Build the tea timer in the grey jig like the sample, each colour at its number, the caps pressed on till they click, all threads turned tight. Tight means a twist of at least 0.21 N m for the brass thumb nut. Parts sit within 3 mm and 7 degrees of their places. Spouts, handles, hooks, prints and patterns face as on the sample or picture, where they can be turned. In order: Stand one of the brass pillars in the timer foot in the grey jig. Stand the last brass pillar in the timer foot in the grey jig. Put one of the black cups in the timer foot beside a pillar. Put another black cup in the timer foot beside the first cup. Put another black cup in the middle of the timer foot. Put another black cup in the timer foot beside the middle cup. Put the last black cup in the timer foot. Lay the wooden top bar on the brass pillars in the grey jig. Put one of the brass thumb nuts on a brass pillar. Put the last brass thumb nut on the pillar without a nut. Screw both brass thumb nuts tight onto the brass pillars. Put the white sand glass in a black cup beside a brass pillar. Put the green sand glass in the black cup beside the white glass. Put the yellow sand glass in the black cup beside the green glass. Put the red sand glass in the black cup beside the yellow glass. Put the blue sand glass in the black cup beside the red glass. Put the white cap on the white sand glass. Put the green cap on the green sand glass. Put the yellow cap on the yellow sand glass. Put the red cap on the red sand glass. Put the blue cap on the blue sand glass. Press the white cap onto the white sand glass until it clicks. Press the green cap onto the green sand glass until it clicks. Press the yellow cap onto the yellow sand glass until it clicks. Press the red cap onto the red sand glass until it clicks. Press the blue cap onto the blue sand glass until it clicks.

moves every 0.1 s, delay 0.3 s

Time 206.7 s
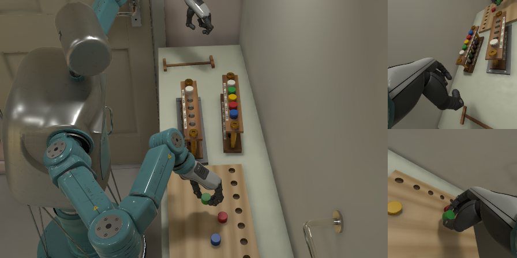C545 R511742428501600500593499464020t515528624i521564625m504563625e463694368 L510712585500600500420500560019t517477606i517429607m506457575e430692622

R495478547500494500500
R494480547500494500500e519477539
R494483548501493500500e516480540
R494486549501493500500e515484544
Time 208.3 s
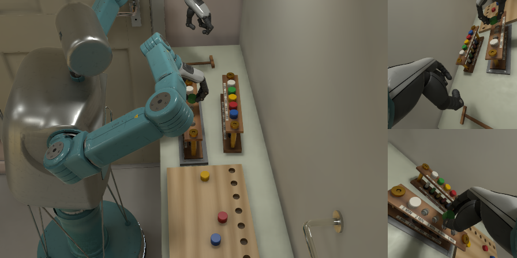C545 R502723511500600499600500501020t515528624i521564625m504563625e488673439 L510712585500600500420500560019t517477606i517429607m506457575e431693622

hold
hold
hold
R500505499
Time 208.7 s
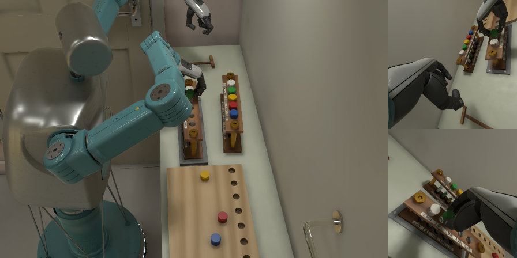C545 R501729521500600500600500505020t515528624i521564625m504563625e487675448 L510712585500600500420500560019t517477606i517429607m506457575e431693622

R499509499
R499511499
R499510500t500511497i499493498m500496498
R500506500t500504499i500498499m500499499
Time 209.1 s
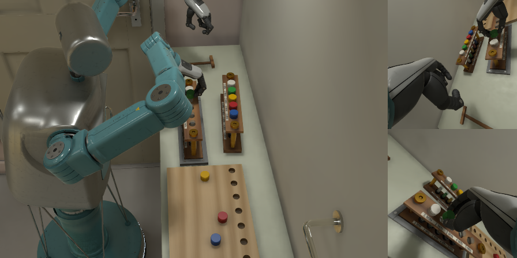C545 R501729521500600500600500505020t515528624i521564625m504563625e488676447 L510712585500600500420500560019t517477606i517429607m506457575e431693622

Rt500499500i500501500m500501500
Rt500499500i500501500m500501500
Rt500498500i500502500m500502500
Rt500498500i500502500m500503500
